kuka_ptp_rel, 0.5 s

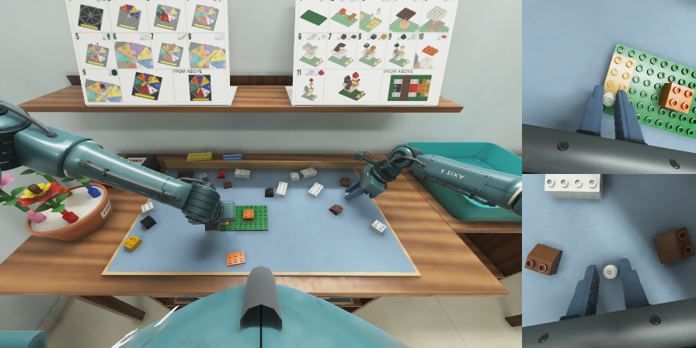R joints 74 59 -90 79 -76 59 -53, 535 -321 33, 17 38 -91, 91 -41 0, 26. L joints 102 31 -127 124 53 -65 -69, 421 128 50, 43 5 -90, 10 -100 0, 14. Torso joints 336. Base. Head 0 42. Camera 112 0 511, 74 0 -67, 0 -100 0

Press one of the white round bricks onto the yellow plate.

R: PTP_REL {A1 -0.08, A2 -0.17, A3 0.01, A4 -0.40, A5 0.13, A6 0.06, A7 -0.26}
L: PTP_REL {A1 -1.17, A2 -0.30, A3 -0.47, A4 -1.00, A5 -0.96, A6 0.53, A7 0.13}
L: GRIP(0.5)
